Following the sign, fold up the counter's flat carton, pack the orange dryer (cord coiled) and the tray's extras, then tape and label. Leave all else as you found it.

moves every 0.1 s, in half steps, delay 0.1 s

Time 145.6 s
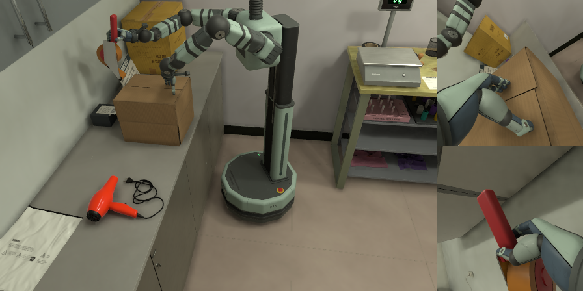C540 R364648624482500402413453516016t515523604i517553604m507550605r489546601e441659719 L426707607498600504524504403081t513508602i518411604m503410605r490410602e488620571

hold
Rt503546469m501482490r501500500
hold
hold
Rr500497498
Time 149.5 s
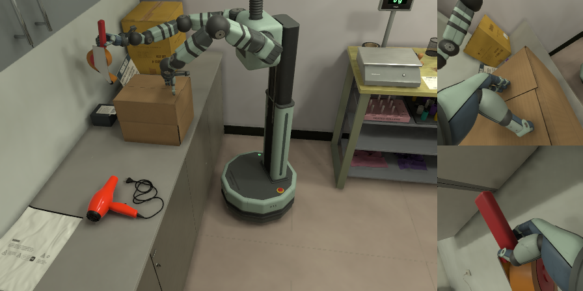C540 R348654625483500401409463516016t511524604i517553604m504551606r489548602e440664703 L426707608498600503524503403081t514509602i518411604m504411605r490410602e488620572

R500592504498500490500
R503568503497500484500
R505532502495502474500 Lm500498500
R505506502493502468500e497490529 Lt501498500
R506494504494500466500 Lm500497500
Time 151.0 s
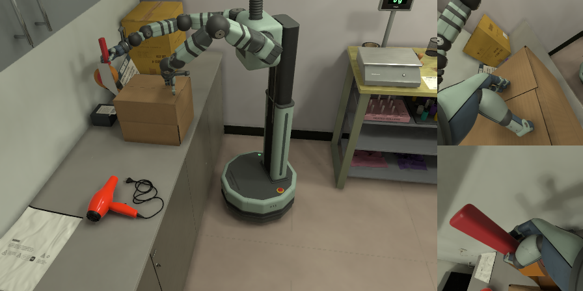C540 R346674627482500402411543517012t498524602i517546602m505551605r489557604e440661706 L426707608498600502524503403081t514508602i518411604m503409605r490410602e488620572

R508490499493500468500 Lm500500501
R509482496495498478500t528546471r500480491
R509476496t529546470i498489494m497482490 Lt500498501
R509472496
R511470495 Lm499500500
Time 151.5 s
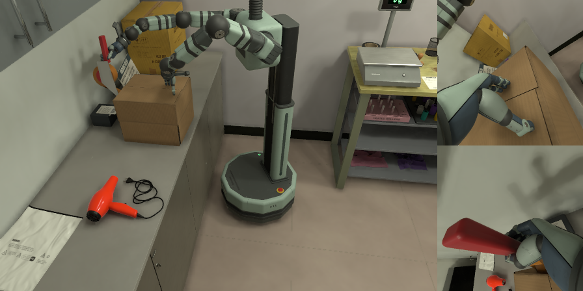C540 R346671627481500402422561515009t495525601i519543601m506551605r491561604e440655701 L426707608498600503524503403081t514509602i518411604m504410605r490410602e488620572

R511470495t530546469m498480489r499480491 Lm499500500
R511474495 Lt499497500
R509476496
R509484496
R509490496t530546468m499479488r499481492
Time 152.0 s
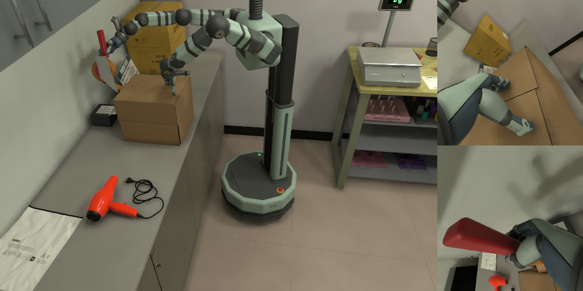C540 R346664627481500402422560515010t495526601i519544602m506551605r491561604e440652700 L426707608498600503524503403081t514509602i518411604m503410605r490410602e488620572

hold
Lm500501500
Ri498490495m500479488r498483493
hold
Lm500502501
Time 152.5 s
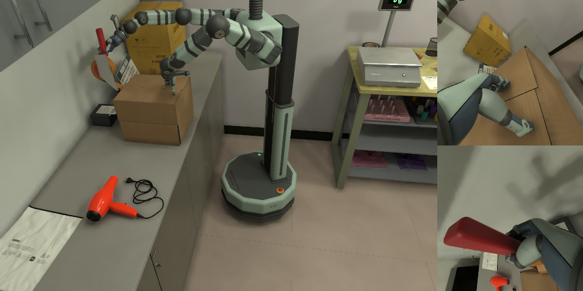C540 R346663627481500402421560515010t495526601i519544602m504552606r491561603e440651699 L426707608498600502524503403081t514509602i518411604m503410605r490410602e488620572

hold
R513504495
Lt499497501
hold
hold
hold
hold
hold
Lt499497500m500502500
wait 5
Lt498497501
hold
Lm501502501
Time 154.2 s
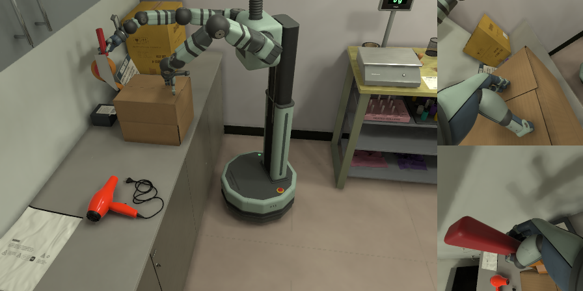C540 R346663627481500402421560515010t495526601i519544602m505552606r491561603e440651700 L426707608498600502524503403081t514509602i518411604m503410605r490410602e488620572

hold
hold
hold
hold
hold
hold
Lt498497500m501501501
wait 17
R513510501500498496500
R513514505
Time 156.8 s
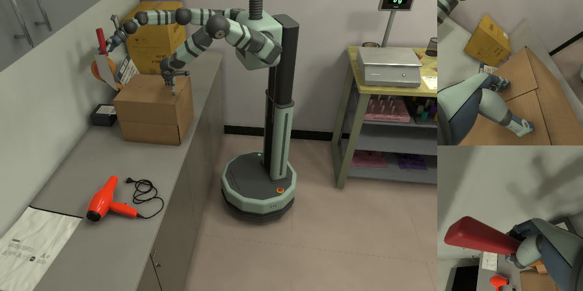C540 R346663627481500402421560515010t495526601i519544602m505552606r491561603e440651700 L426707608498600503525503403081t513509602i518411604m503410605r490410602e488620572

R514520513501498497500 Lt497497500
R514520513500498500500 Lm501502500
R514524512
R511528506
R509530501
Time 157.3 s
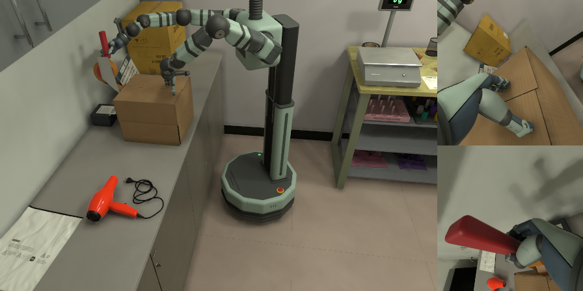C540 R347668631481500402420558515010t495526601i519544602m505552606r490561603e440654707 L426707608498600503525503403081t513509602i518411604m503410605r490410602e488620572

R508534499 Lt497496501
R510532498
R510530498
R509512496
R508492494
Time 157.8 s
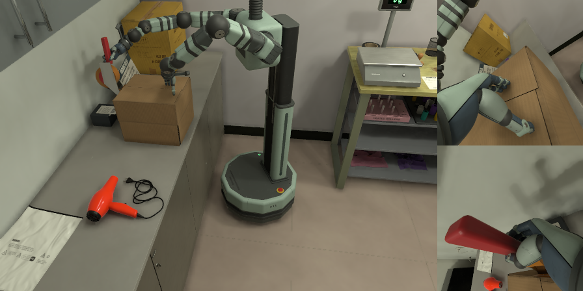C540 R347675631481500402420558515010t496526601i519544602m505552606r490561603e440659709 L426707608498600503525503403081t513510602i518411604m503411605r490410602e488620572

R508478494
R508472494
R508470494
R508470494 Lm501501501
R508474494
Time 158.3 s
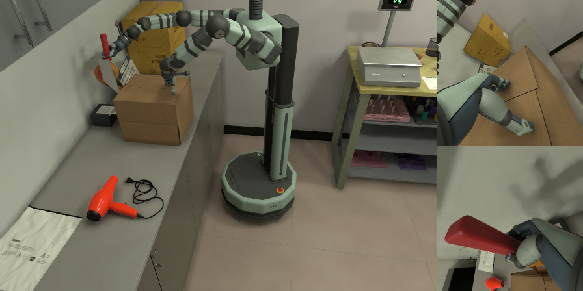C540 R347670631481500402420558515010t495526601i519544602m505552606r490561603e440656708 L426707608498600502525503403081t513509602i518411604m503410605r490410602e488620572

R508478494
Lt497497500
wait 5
Lm500502501
hold
hold
hold
Lt497497500m501502501
hold
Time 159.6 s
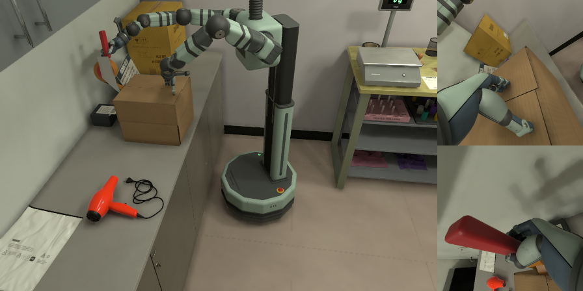C540 R347667631481500402420558515010t495526601i519544602m505552606r490561603e440654707 L426707608498600503525503403081t513509602i518411604m503410605r490410602e488620572

hold
hold
hold
Lt496496501
Lm501502500
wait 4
Lm501501501
hold
hold
hold
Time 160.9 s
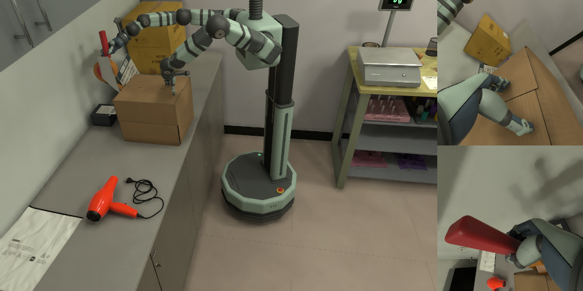C540 R347667631481500402420558515010t495526601i519544602m505552606r490561603e440654707 L426707608498600503525503403081t513509602i518411604m504410605r490410602e488620572

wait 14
Lm502501500
hold
hold
hold
hold
Lm500501501
hold
hold
hold
hold
hold
hold
Lm500502500
hold
hold
Lm499501501
hold
hold
Lt497497500
hold
hold
hold
hold
hold
Lt498497500
hold
hold
hold
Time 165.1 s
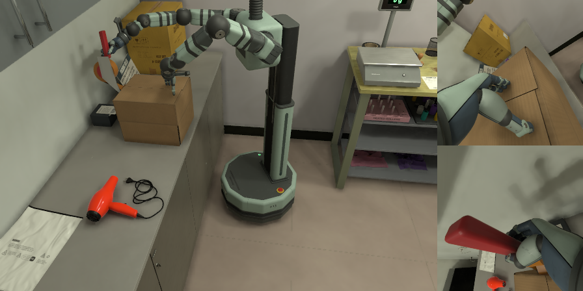C540 R347667631481500402420558515010t495526601i519544602m505552606r490561603e440654707 L426707608498600503524503403081t513509602i518411604m503411605r490410602e488620572

hold
hold
Lt498496501
hold
hold
hold
Lm500501500
hold
hold
hold
hold
Lt498497500
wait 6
Lt499496501m499501501
hold
hold
hold
R516496496502498506500e499512503
R525492492504498516500
R534490492505498526500
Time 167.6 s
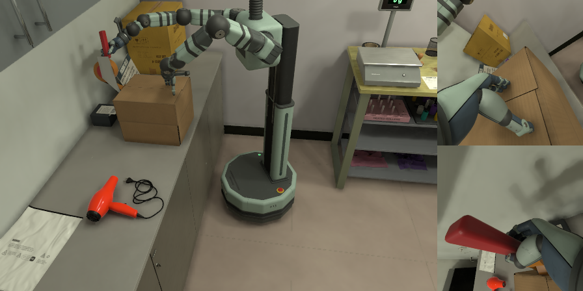C540 R348666631481500402418556516010t496526601i519544602m505552606r490561603e440655708 L426707608498600503524503403081t513509602i518411604m503410605r490410602e488620572

R537488491505498533500t529546467m500479488r500484494 Lt499497500
R539488490506498534500
R538488488506498534500i497487493
R539488490507498536500
R537488491507498536500i497484492r500486494
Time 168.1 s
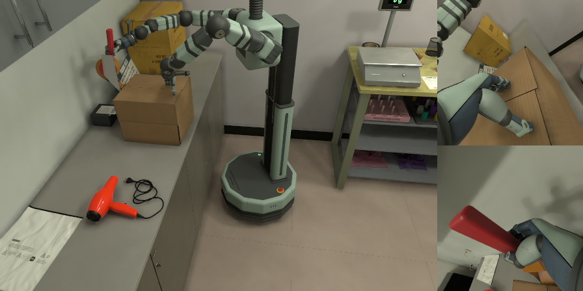C540 R356664629481500402406528518012t499526602i520547603m504553606r489560603e441660719 L426707608498600503524503403081t513509602i518411604m503410605r490410602e488620572

R539488490507498536500
R539490490507500536500
R541494489507500536500i502484493m501479489r501490496
R543500488507498536500
R545504488507498536500t523547466i502482492r501491497
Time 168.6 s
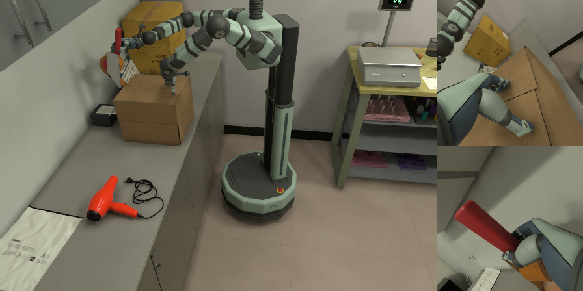C540 R365661627481500402402493519014t503525603i515550604m503553606r488557601e443664724 L426707608498600503524503403081t513509602i518411604m503410605r490410602e488620572

R546504490507500536500i499480490 Lm499502501
R546504490507500536500
R546504490507498536500e504528498 Lt499497501
R545506488507498532500e503528497 Lm500502500
R545510488504500524500e503520497
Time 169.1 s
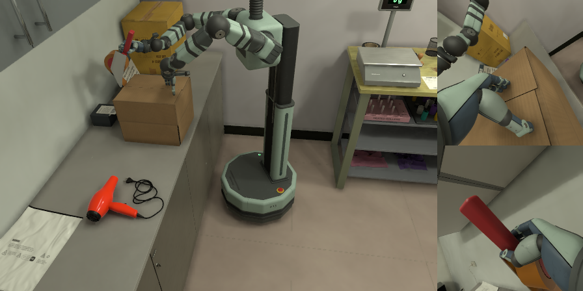C540 R376663624482500402411459516015t508524603i517552604m503553606r489555601e444669725 L426707608498600503524503403081t513509602i518411604m503410606r490410602e487620572

R546510485504500520500
R546512485503500516500
R546510485502498510500
R545508483
R543500484
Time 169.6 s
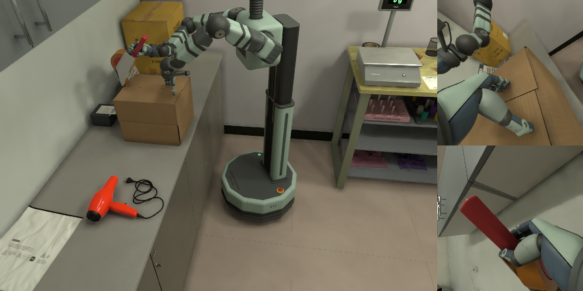C540 R388665621482500402420441515015t509524604i517552604m503553606r489554600e444673725 L426707608498600503524503403081t513509602i518411604m503411605r490410602e487620572

R543502484r501494498
R539504486 Lt500497500
R539504486
R541504485
R541504485
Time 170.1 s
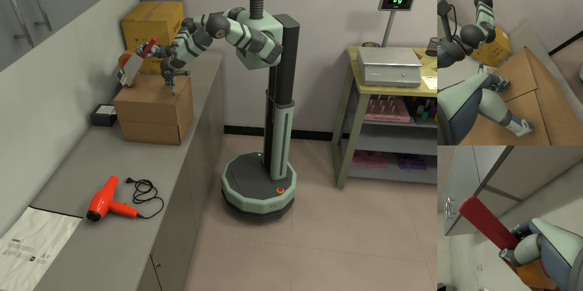C540 R399665618482500402421441514015t509524604i517552604m503553606r489555601e444674725 L426707608498600502524503403081t512509602i518411604m503410605r490410602e487620572

R541504485
R539504486
R534504488 Lm500502501
R528504488 Lt501497501
R515502494
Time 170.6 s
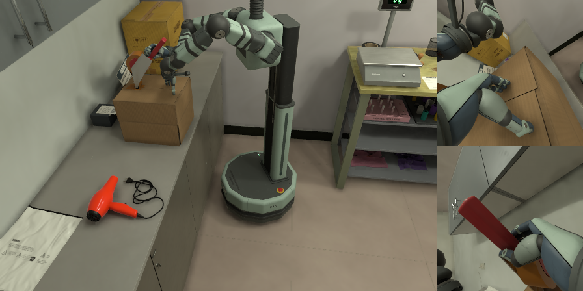C540 R409665614482500402421441514015t509524604i517552604m503553606r489555601e444675723 L426707608498600503524503403081t512509602i518411604m503410605r490410602e487620572

R506502498
hold
hold
hold
hold
Lm501501501
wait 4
Ri500478489m501479488r500494499
hold
hold
Lm500502500
hold
hold
hold
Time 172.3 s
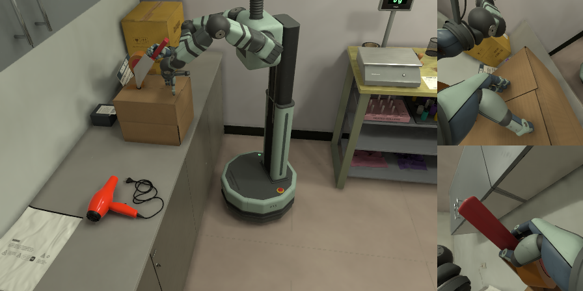C540 R411665614482500402421441514015t509524604i517551604m503553606r489555601e444676722 L426707608498600503524503403081t513509602i518411604m503410605r490410602e487620572

hold
hold
Lt501497500
hold
hold
hold
Lm500502500
hold
Lt502497501
hold
hold
Lm500502501
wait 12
Lm499502501
hold
hold
hold
hold
Lt503498500
hold
hold
Lm500501501
hold
hold
hold
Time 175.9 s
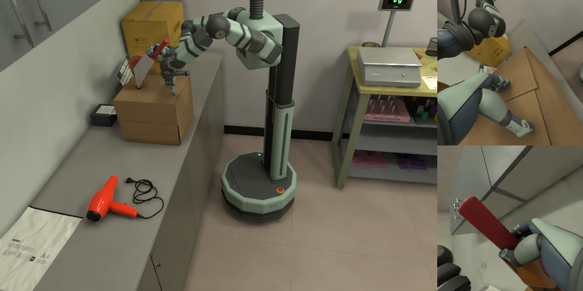C540 R411665614482500402421441514015t509524604i517551604m503553606r489555601e444676722 L426707608498600503524504403081t513509602i518411604m503410606r490410602e487620572

Lt503497501
hold
hold
Lm500501500
hold
hold
Lt503498500
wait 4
Lm499502500
R497502499500500500500 Lt503497501
R489492500500500506500
R477482501504500516500
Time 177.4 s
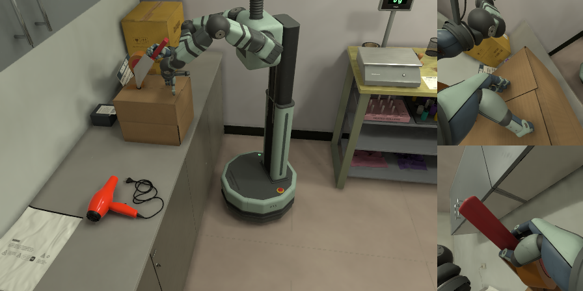C540 R411665614482500402422439514015t509524604i517552604m503553605r489555601e444676722 L426707608498600503524503403081t513509602i518411604m503410605r490410602e487620572

R465470504506502524500e497484503
R455466506506502530500t514546466i500476488m501479488r500496499e497488497
R431474512502500521500t511545467i500473487r500498500
R407488515502500510500t505541470i501470485m501481489r501497500
R396492520t493535477i502469484m501490494r501497500 Lm499501501
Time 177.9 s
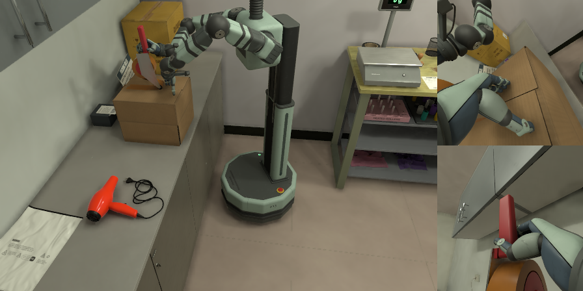C540 R397660615482500402435425512000t535535599i515555605m504540600r489549600e443673722 L426707608498600502524503403081t513509602i518411604m503411605r490410602e487620572

R403498521t487531481m500495498r501496499 Lt503498500m500501501
R447506514496500486500t486534476i502472486m500495499
R496516502495500472500
R526520495493500464500
R533522495493502464500t486536475i501471486m499492496r500498500
